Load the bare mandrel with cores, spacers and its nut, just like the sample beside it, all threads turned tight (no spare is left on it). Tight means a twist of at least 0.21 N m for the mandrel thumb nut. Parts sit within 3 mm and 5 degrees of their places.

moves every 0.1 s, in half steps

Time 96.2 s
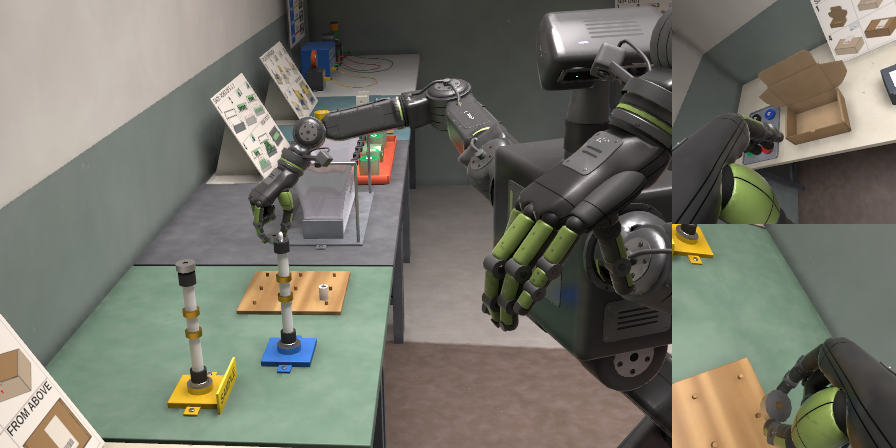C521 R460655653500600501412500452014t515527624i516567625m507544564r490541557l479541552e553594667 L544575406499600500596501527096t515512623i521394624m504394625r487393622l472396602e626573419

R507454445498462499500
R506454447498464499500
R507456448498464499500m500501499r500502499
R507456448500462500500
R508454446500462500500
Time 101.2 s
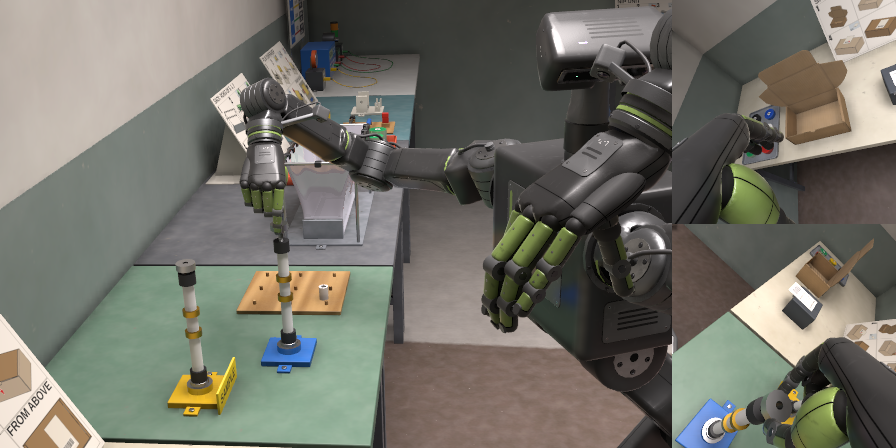C521 R469625589500600500502500400014t515527624i515567625m507545563r490543556l478541551e514619648 L544575406499600500596501527096t515512623i521394624m504394625r487393622l472396602e626573419

hold
hold
R502502501
hold
hold
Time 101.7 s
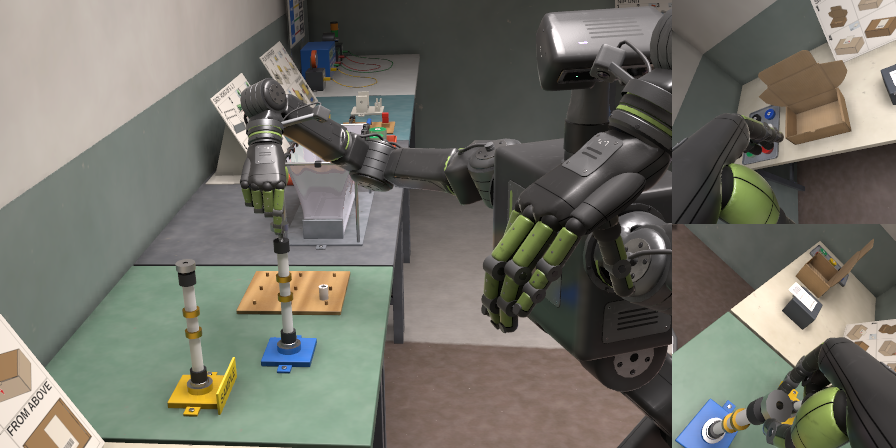C521 R469625589500600500502500400014t515527624i515567625m507545563r490543556l478541551e514619649 L544575406499600500596501527096t515512623i521394624m504394625r487393622l472396602e626573419

R499502502
hold
R502498501
R500500500
R500498500
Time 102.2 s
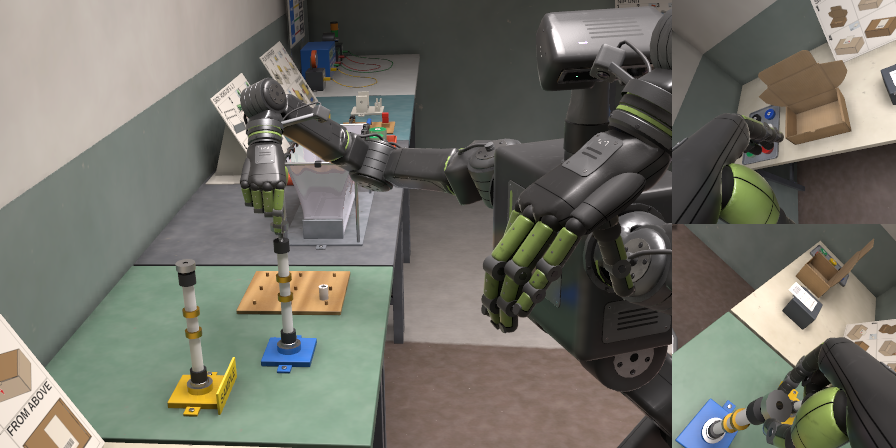C521 R469625589500600500502500400014t515527624i515567625m507545563r490543556l478541551e514619649 L544575406499600500596501527096t515512623i521394624m504394625r487393622l472396602e626573419

R501496503
R500498504
R501502503
R500504500
hold
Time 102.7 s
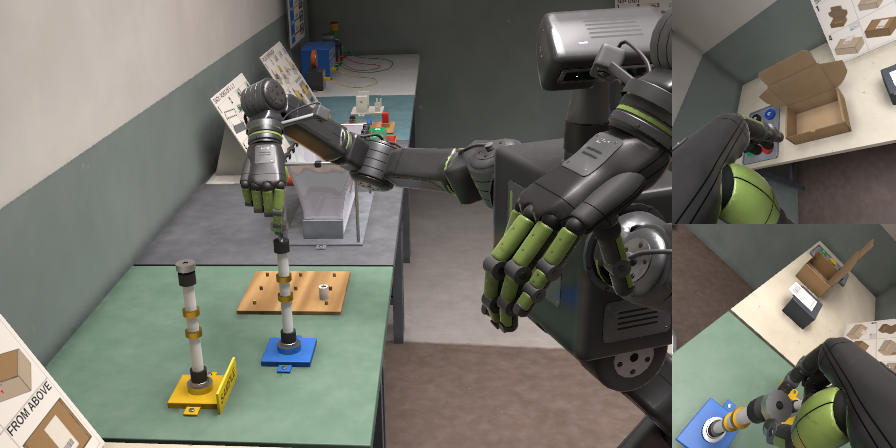C521 R469625590500600500502500400014t515527624i515567625m507545563r490543556l478541551e514619649 L544575406499600500596501527096t515512623i521394624m504394625r487393622l472396602e626573419

R501504498
R503502499
R504498498
R500500500t501520494
R497502501
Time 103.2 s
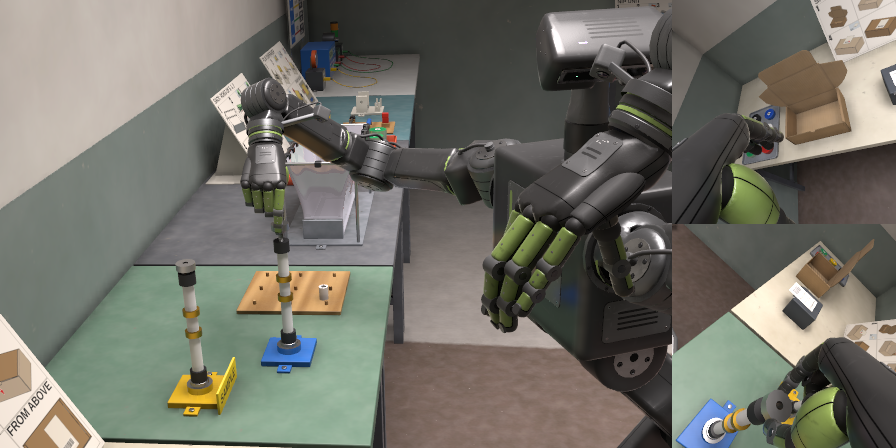C521 R469625589500600500502500400014t515527624i515567625m507545563r490543556l478541551e514619649 L544575406499600500596501527096t515512623i521394624m504394625r487393622l472396602e626573419

R499504502
hold
R499504502
R499504502
R501500498
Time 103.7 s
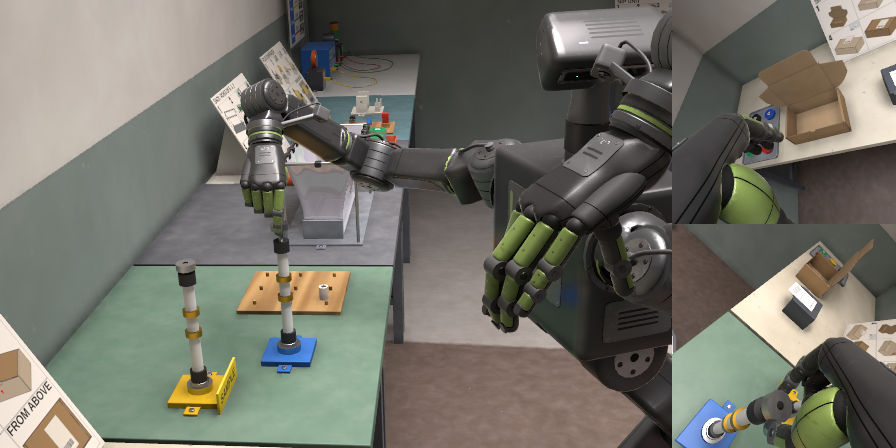C521 R469625589500600500502500400014t515527624i515567625m507545563r490543556l478541551e514619649 L544575406499600500596501527096t515512623i521394624m504394625r487393622l472396602e626573419

hold
R500502500
R499502502
R499502502
R501502503
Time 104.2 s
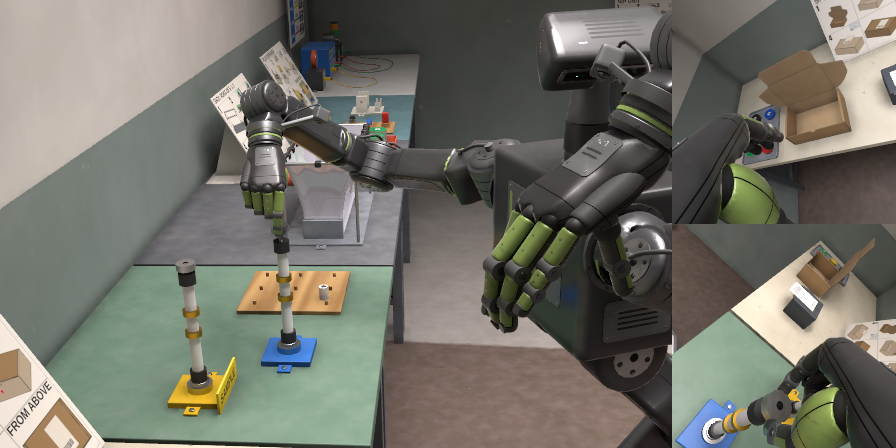C521 R469626589500600500502500400014t515527624i515567625m507545563r490543556l478541551e514619649 L544575406499600500596501527096t515512623i521394624m504394625r487393622l472396602e626573419

R501502503
R499504502
R499504502
hold
R500502500
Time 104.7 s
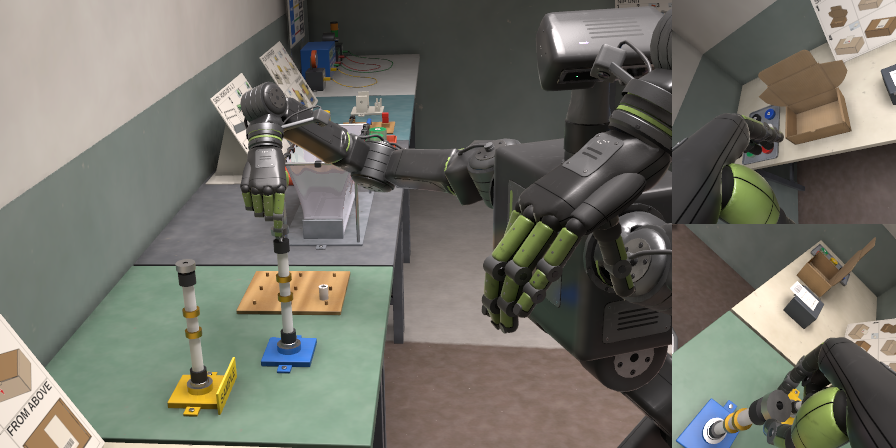C521 R469627589500600500502500400014t515527624i515567625m507545563r490543556l478541551e515620649 L544575406499600500596501527096t515512623i521394624m504394625r487393622l472396602e626573419

hold
R501502503
R501502503
R499504502
R499504502
R500504500
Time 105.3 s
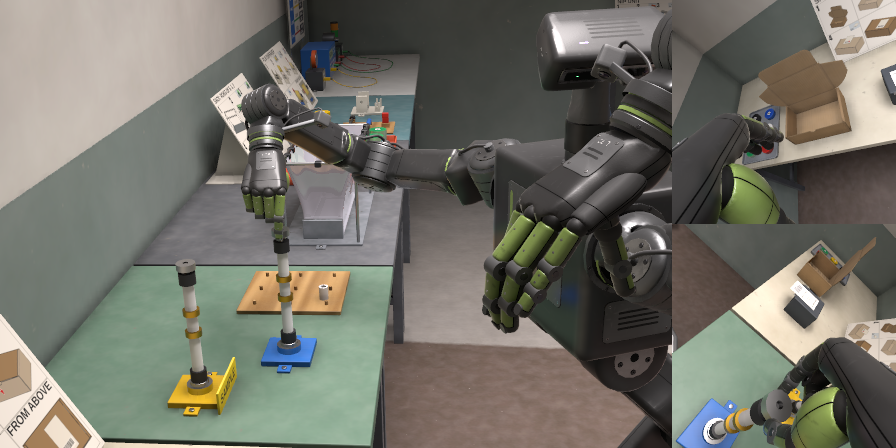C521 R469627589500600500502500400014t515527624i515567625m507545563r490543556l478541551e515620649 L544575406499600500596501527096t515512623i521394624m504394625r487393622l472396602e626573419

R500506500
hold
hold
R499504502
hold
hold
hold
R500502500
hold
R499500502500500500500
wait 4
R502500501500516500500
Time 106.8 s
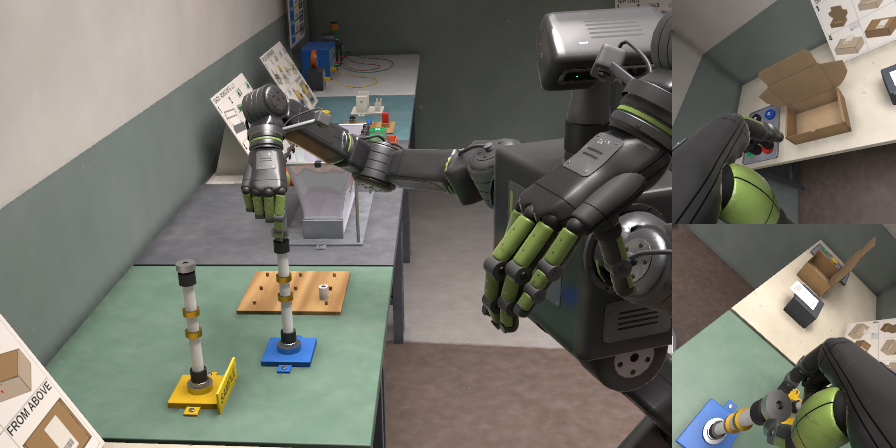C521 R469627589500600500502500400014t515527624i515567625m507545563r490543556l478541551e515620649 L544575406499600500596501527096t515512623i521394624m504394625r487393622l472396602e626573419

R503500502500534500500
R503500502500552500500
R503500502501568498500
R502500501501586498500
R502500501500600500500
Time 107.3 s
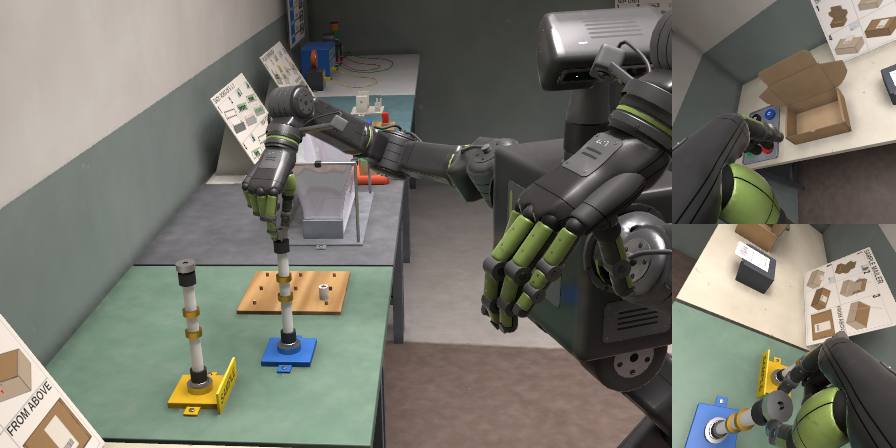C521 R470627589501600500451501413014t513527624i515567625m507545563r490543556l478541551e525616657 L544575406499600500596501527096t515512623i521394624m504394625r487393622l472396602e626573419

R502500501502606501500
R503500499502606501500
R501500498500606500500
R501500498500604500500t505520494
R501500498501586498500e436504452
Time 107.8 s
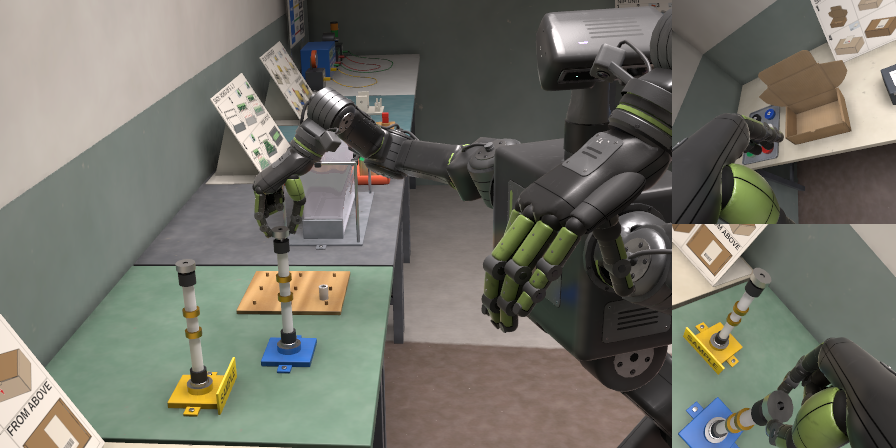C521 R470627589500600499400500492014t513527624i515567625m507545563r490543556l478541551e520616654 L544575406499600500596501527096t515512623i521394624m504394625r487393622l472396602e626573419

R501500498503564499500e453484463
R501500498502534501500
R501500498502512501500
hold
hold
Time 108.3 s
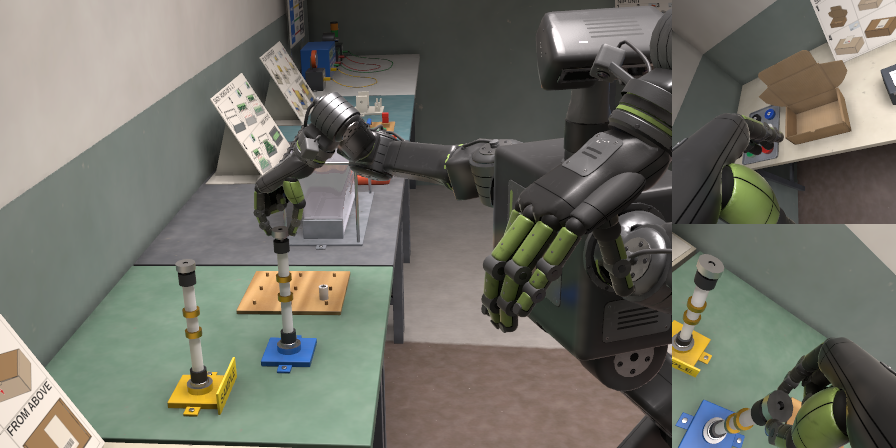C521 R470627589499600500402499522014t513527624i515567625m507545563r490543556l478541551e514614649 L544575406499600500596501527096t515512623i521394624m504394625r487393622l472396602e626573419

Rt505518495i502484495
Rt504514497i502488497m500498504
Rt503498502i501505502m499497522r500499502
R501500498t501480503i503523502m498515550r500497503l500499501
Rt499466500i506533500m499548557r500498506l501498505
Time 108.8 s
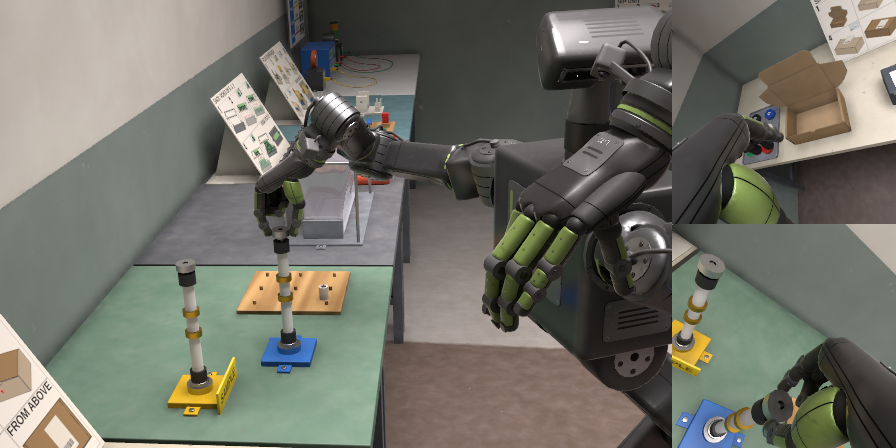C521 R470627589499600500402499522021t515522626i516575627m506542588r490542557l478541551e514614649 L544575406499600500596501527096t515512623i521394624m504394625r487393622l472396602e626573419

Rt500468498i505524499m499563538l501497505
Rt501480497i506517497m501549513r500500503l501499506
Rt501490498m502547506r500500502l500500504
Rm502520498r500500502
R495500504498498499500t500508501i500495500m501495499r500499504l500500502
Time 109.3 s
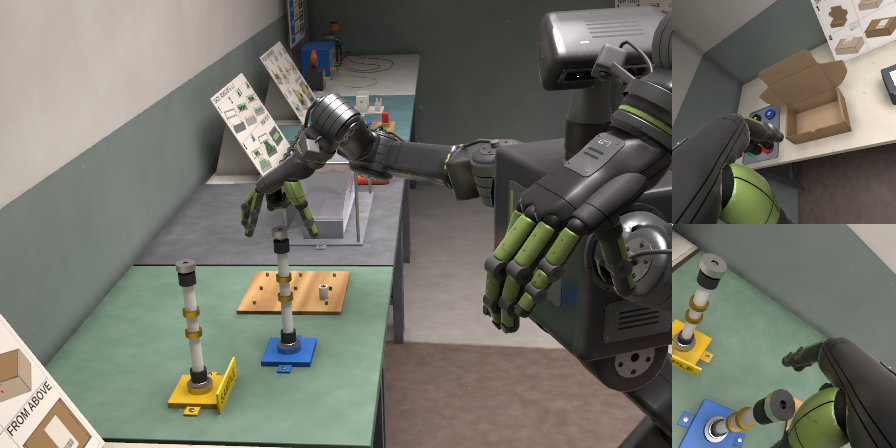C521 R470628589500600500402500522096t515488623i524604625m507610625r490541563l479539559e514614649 L544575406499600500596501527096t515512623i521394624m504394625r487393622l472396602e626573419

R499496502498482499500t500513501i500488500m500485500e520482517
R500496500498460499500t500514501i500490500
R501498503498434499500t500511500i500494498m500488500
R501500503498414499500t500511500i500492499m500488500
R500498504497402501500t500512500i500489500m500488500
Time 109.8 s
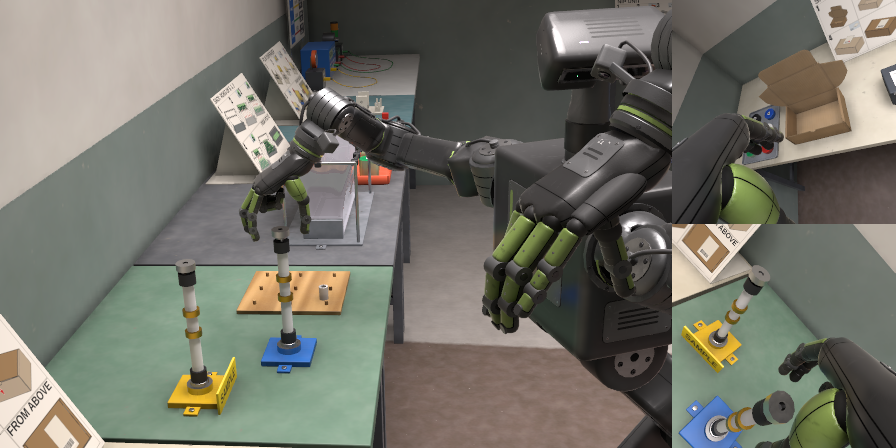C521 R470628589501600500401501485071t515505625i524591625m507592625r490540566l479539560e524611657 L544575406499600500596501527096t515512623i521394624m504394625r487393622l472396602e626573419

R501498503497396501500t500511500i500487500m500488500
R499498502497392501500t500509500i500489500m500488500
R499498502497390501500t500503500i500498500m500498500r500500499l500500499
R498498499496390500500t500501500i500497500m500496500r500501500
R498500499497392501500t500503499i500497499m500497499
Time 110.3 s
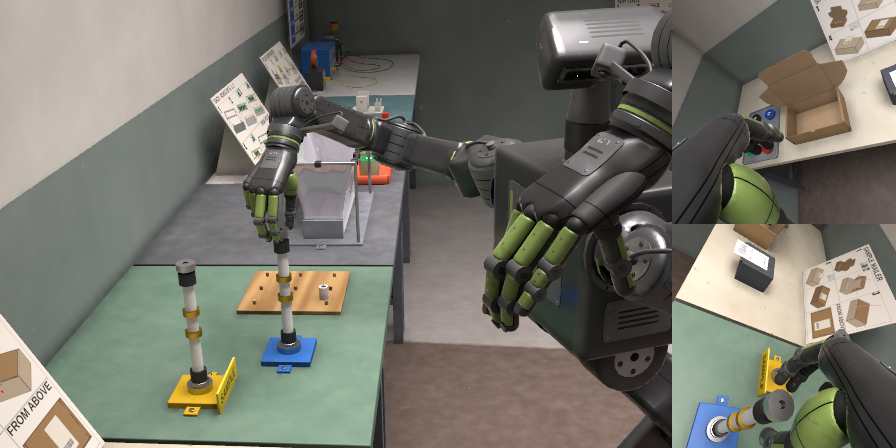C521 R470627589501600501457501410044t515518625i524577625m507577625r490540566l478539559e524613657 L544575406499600500596501527096t515512623i521394624m504394625r487393622l472396602e626573419

R500500500497390501500t501512498i500492499m499492499r500501498l501501498e429520445
R500498500497390501500t500503499i500499500m500499500r500499500l501500500
R500498500500396500500t500498501r500499501e435492439
R500500500502404501500t499494501e447464449
R502498501502418501500l500500501e465444466
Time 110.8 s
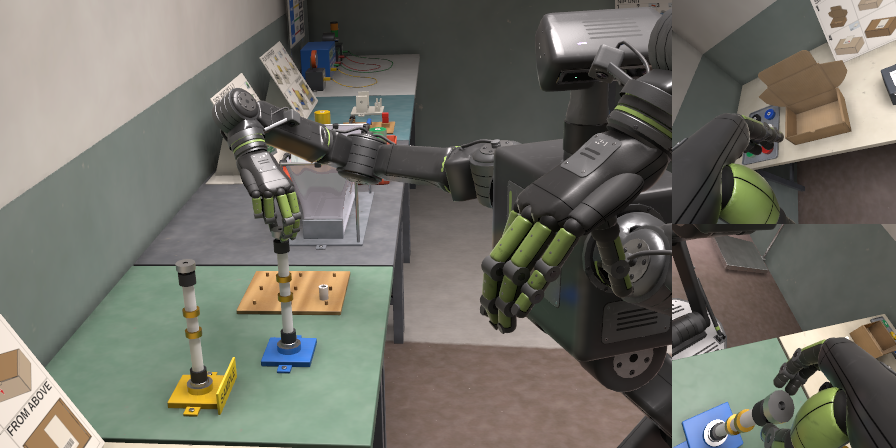C521 R470628589501600499560499420038t515521624i524573625m507574625r490540566l479539559e507613642 L543575406499600500596501527096t515512623i521394624m504394625r487393622l472396602e626573419

R502496501500434500500e481428478 Le501498498
R502498501500446500500e490418482
R501500503500450500500e496418481
R501498503500448500500e497414472
R499498502499444502500e498412466
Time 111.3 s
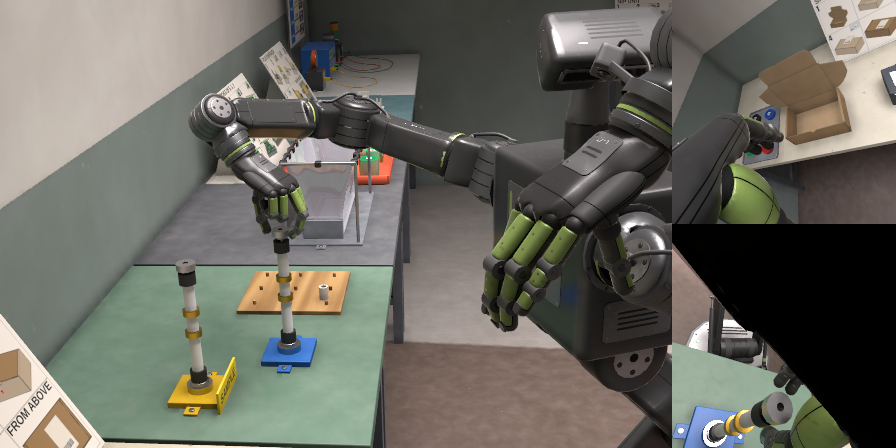C521 R470627589501600500593499463040t515519624i524574625m507574625r490540567l479539560e504591636 L544575406499600500596501527096t515512623i521394624m504394625r487393622l472396602e626573419

R501502503499442502500e498420458
R501500503500440500500e500424452
R502498504500442500500e501432451
R501498503500446500500e503450459
R501500503500466500500
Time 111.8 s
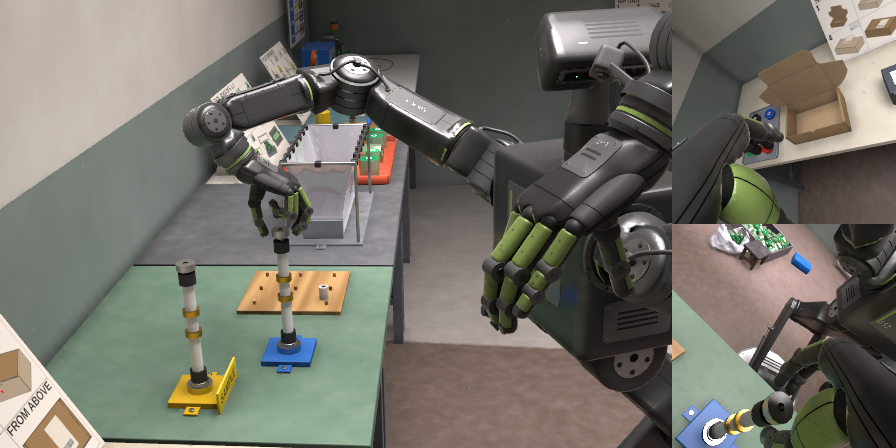C521 R470627589501600499599500516040t515519624i524574625m507574625r490540567l479539560e504573624 L544576406499600500596501527096t515512623i521394624m504394625r487393622l472396602e626573419

hold
R501500503500498500500
hold
Rt500506500i500496500m500496500
R502498501500504500500i500491500m500490500
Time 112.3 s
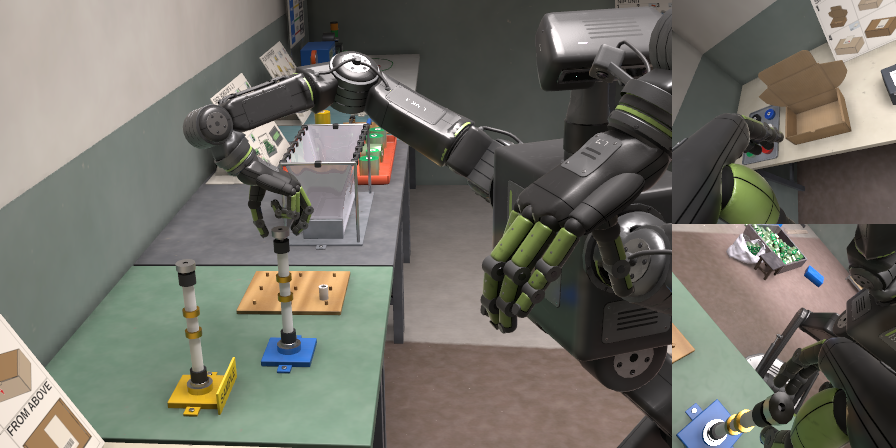C521 R470628589501600500598499521039t515520624i524574625m507574625r490540567l479539560e503572624 L544575406499600500596501527096t515512623i521394624m504394625r487393622l472396602e626573419

R502498501500508500500i500496500m500495500
R501500503500514500500t500505500i500496500m500495500
R501500503502524501500t500503499i500499500m500499499e500514514
R501500503502554501500t501510497i499495499m499494498r500500498l500500498e505528534
R501500503500588500500t502517495i499493498m499491497r500500497e516540557
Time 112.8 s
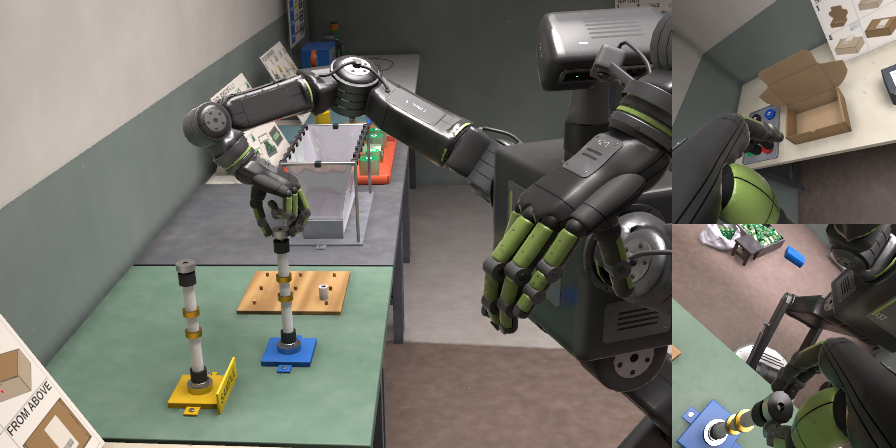C521 R470628589500600501600500498026t514526624i524567625m506567625r490540566l479539559e504575627 L544575405499600500596501527096t515512623i521394624m504394625r487393622l472396602e626573419

R502500504500604500500t503520494i499491497m499490496r500500497l501500497e529542570
R502500504500606500500m500491497r500500497l501501497e540546578
R502498504500608500500t503519495i499490498m500490497r500500497
R501500503500610500500r500500497l500500498e561544579
R501500503499610502500r500500497l500500498
